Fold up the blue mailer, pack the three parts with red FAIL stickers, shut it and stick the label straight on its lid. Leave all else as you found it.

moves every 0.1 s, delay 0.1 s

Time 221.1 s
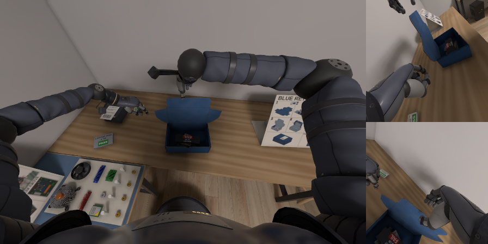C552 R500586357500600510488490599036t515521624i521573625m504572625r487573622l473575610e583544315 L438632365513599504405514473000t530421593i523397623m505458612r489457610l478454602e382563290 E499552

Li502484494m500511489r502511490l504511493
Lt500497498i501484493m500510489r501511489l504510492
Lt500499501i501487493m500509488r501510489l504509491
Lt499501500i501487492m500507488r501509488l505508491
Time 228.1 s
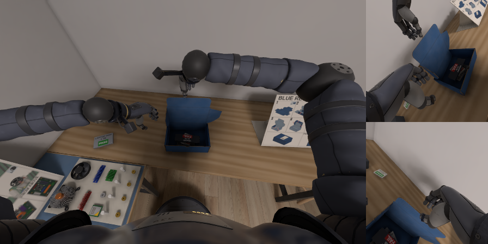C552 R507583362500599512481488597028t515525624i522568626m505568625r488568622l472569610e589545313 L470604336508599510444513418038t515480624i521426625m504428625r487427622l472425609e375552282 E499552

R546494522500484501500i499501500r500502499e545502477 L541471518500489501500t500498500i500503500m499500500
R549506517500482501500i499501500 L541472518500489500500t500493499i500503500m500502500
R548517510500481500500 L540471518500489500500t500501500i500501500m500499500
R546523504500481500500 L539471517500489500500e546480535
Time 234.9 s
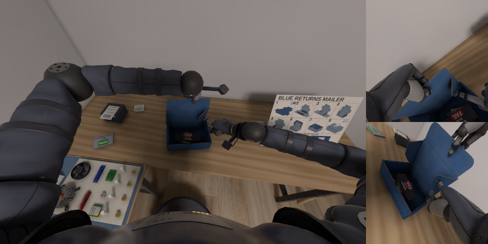C552 R545636330492599511438486578000t530583587i527645594m505540564r490536559l482530564e630576266 L514600358501599512485512402000t515461623i518448625m504450624r488454622l473451609e430547318 E499552

R532503484499487500500i506493507r500502499l500501497
R524502490500491501500i500498502l500501498
R512501496500496501500i497502499l500502498 L500500500
R503500499l500502498
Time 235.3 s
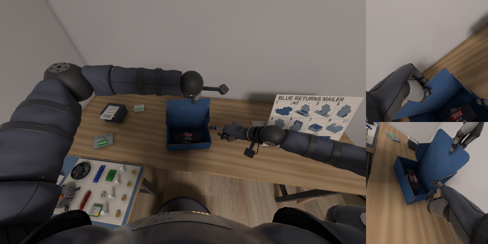C552 R554637327490599510431486571000t530583587i529642598m505540564r491538558l481531562e635568258 L514600358501599512485512402000t515461623i518448625m504450624r488454622l473451609e430547318 E499552

Ri498501499l500502498
Ri499500499l500502498 Lt501475489i501518492m500504498r500502499
Rl500502498
Rt500500499l500501498
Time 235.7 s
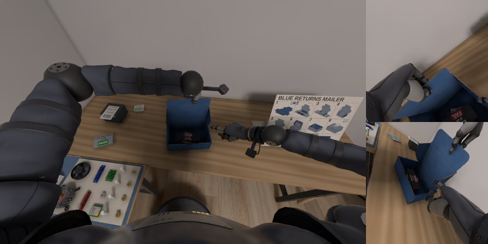C552 R554636326490599510431486571000t530583587i527643597m505540564r491538558l480534559e635568257 L514600358501599512485512402000t516462624i522448626m504450624r487454622l473451609e430547318 E499552

R508498500l500501498 Lt500477490i498513495
R520495500l500501498 Lt499478491i498512495m500503499r501501499
R527492505499497497500 L501501498504500500500t498479491m500502499e501497500
R525490515497491494500l500501498 L501501495512498500500t498480492i498513494
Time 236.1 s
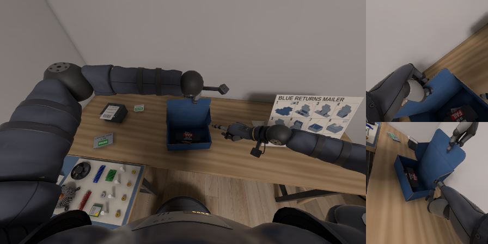C552 R562634328493599509428489568000t530583586i527643597m505540564r491538558l480535557e636564254 L514600358501599516486516402000t517461624i523448626m504450625r488453621l473451609e430547318 E499552

R517489523495487492500l500501498 L501501494517497500500i497512495
R509490527494485491500l500502499 L500502494519496501500t498481492
R504491527494485491500l500502499 L499502494519496501500i499514494
R503491526495485491500 L499503493519497500500t498483493e512503502
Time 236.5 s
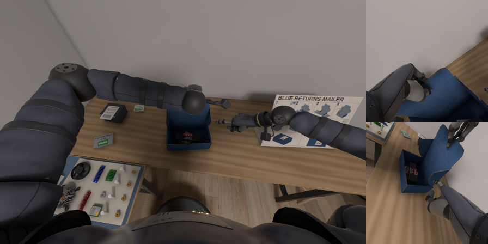C552 R566631337503600501416502554000t530583586i527643597m505540564r491538559l479537555e633565264 L514600356498592540490539409000t516461623i520448626m504449625r487451622l472450610e433548318 E499552

R504491526495485491500l500501499 L500503492519497500500r501505498l501502499
R504492526495485491500 L500504491519497501500
R503493523495486492500 L501506490519499501500
R502493519496489493500 L501508490519499501500
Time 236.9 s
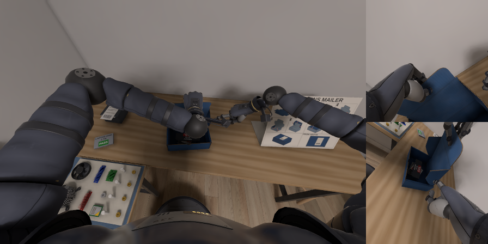C552 R568628348516599495407516534000t530583586i526643597m505540564r491538559l479538555e626567278 L514602353497577563492563423000t515461624i520448626m504449625r487451622l472450610e440552319 E499552

R502495512498493495500 L501509490519499501500
R501499505 L501512490519499501500e515528499
Re500497502 L501514491520500501500e509539497
R500501501 L501517492520500501500e505549493
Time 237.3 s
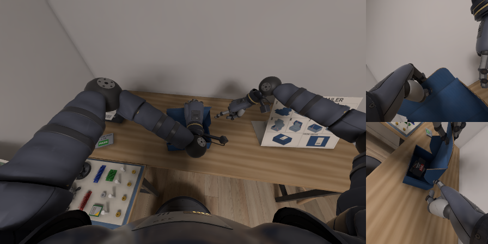C552 R569626351520598495406521527000t530583586i526643597m505540564r491538559l479538555e624566284 L515603349496556583491582444000t515461623i520448626m504449625r487451622l472450610e446562319 E499552

L500518495519499501500e498556488
R500501501499500500500 L499520495519499502500e494558484
L498520496520499502500e496552482
L498521496520499501500e499543482
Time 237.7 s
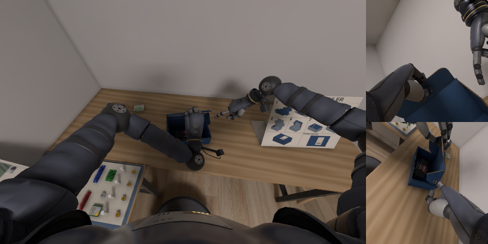C552 R569626351520598494406521527000t530583586i526643597m505540564r491538559l479538555e623566283 L515609346495531595490594468000t515461623i520448626m504449625r487452622l472450609e445584313 E499552

L499521499520500501500e502538481
L500521501520500501500e503535480
L499522505516500501500e502531480
L498522510511500501500e502526482
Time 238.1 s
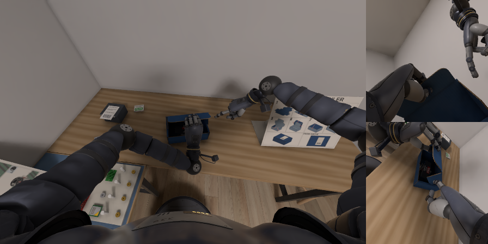C552 R569626351520598494406521527000t530583586i526643597m505540564r491538559l479538555e623566283 L515617346494505600488599494000t515461623i520448626m504449625r487452622l472450610e446599305 E499552

L498516510506500501500t498483494i500513495l503503499e501517488
L498508505
L499500496
L500495485500500499500t498483493i498512495l501502499e494507494
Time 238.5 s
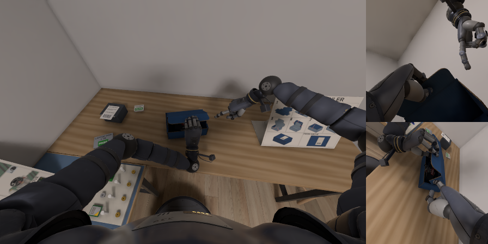C552 R569626351520598494406521527000t530583586i526643597m505540564r491538559l479538555e623566283 L515620346494501600487599499000t515462624i523448626m504450625r488452622l473451609e446603301 E499552

L501492478497500499500e489511491
L501491476493500499500e487512490
L501495476493500499500e489514488
L501503477495500499500e493518483
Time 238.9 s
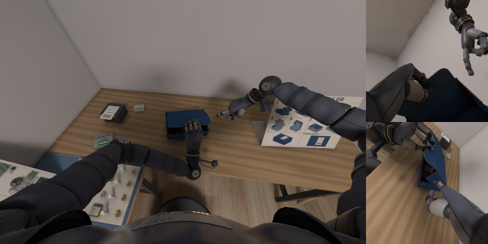C552 R569626351520598494406521527000t530583586i526643597m505540564r491538559l479538555e624566283 L516618338494509599488599490000t515462624i522448626m504449625r487452622l473451609e441608297 E499552

L501511478e497520480
L501515480e499520478
R495501499 L501518481502500500500e501520476
R487502497 L501519482m500502499r501505497l499499500e501519476
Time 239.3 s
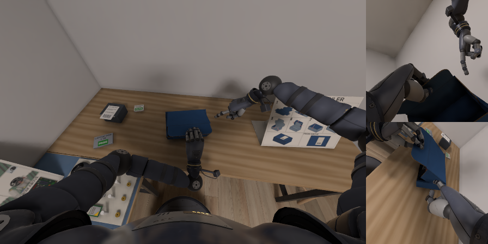C552 R568626351520598494406521528000t530583586i526643597m505540564r491538559l479538555e623566283 L516624329494510599489599489000t515462624i522448626m504449625r487452622l474452609e440616288 E499552

R477503495 L500515487501500500500e501514482
R471503494 L500507495e500506491
R473505493
R479507492
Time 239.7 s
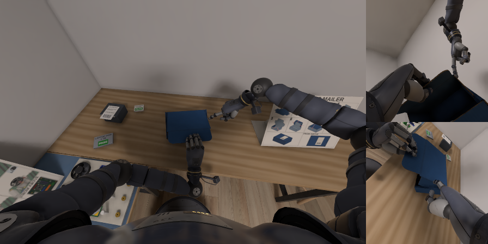C552 R557628348520598494406521527000t530583586i526643597m505540564r491538559l479538555e621567286 L516628326494509599489599490000t515462624i522448626m504449625r487452622l473451609e441620283 E499552

R488508491
R496508491i500500501
R499507493i502497504 Lt499482493r501503498
Ri505497504
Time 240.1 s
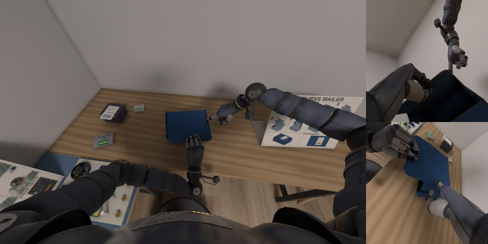C552 R555630346519598495406520528000t530583586i523645595m505540564r491538559l479538555e621568286 L516628326494509599488599490000t515462624i522449626m504450625r488452622l473451609e440620283 E499552

R500503498i506495506
Ri506494507
Ri506494507
Ri506496505
Ri507498503
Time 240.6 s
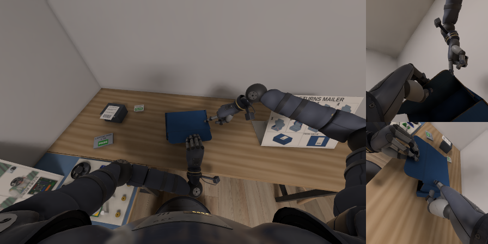C552 R555630346518598495406519529000t530583586i525644596m505540564r491538559l479538555e621568285 L516628326494509599489599490000t515462624i522449626m504450625r488452621l473451609e441620283 E499552

Ri507501499
R501502498i507502497
R505497500i507502497
R512491502i504502497 L500499501499500500500
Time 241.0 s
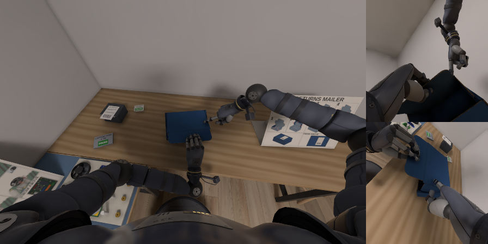C552 R555630345519598494406520528000t530583586i531647592m505540564r491538559l479538555e622568285 L516628326494509599489599490000t515462624i522449626m504449625r488452621l473451609e441620283 E499552

R523489503i500502497 L499494508493498500500e495501498
R532490503i496501499 L499489515486497499500
R538493503i495499502 L498487517484497499500
R536495502 L498487517485498499500
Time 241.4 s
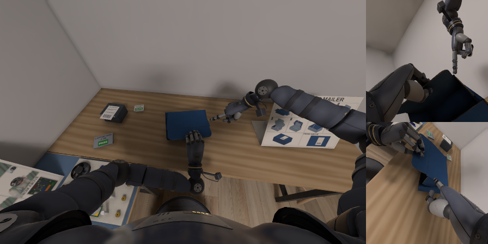C552 R568626347520598494406521528000t530583586i529648591m505540564r491538559l479538555e625566281 L516624331491525596490596474000t515462624i522449626m504449625r488452621l473451609e438620284 E499552

R522498501 L498487518486499499500
R507499500 L498487518486500498500
L497488518486500498500t500482493i498512495r500502499
L497489519486500499500
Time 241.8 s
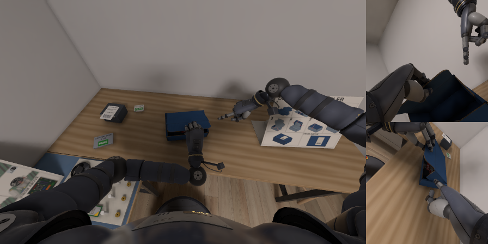C552 R574625347520598494406521527000t530583586i527647593m505540564r491538559l479538555e627565278 L515620338491545589493589454000t515462624i522449626m504449625r488452621l473451609e436617286 E499552

R500500500 L498489519487500499500e497491511
L498489519487500498500
L498489519487500498500
L497489519487500499500
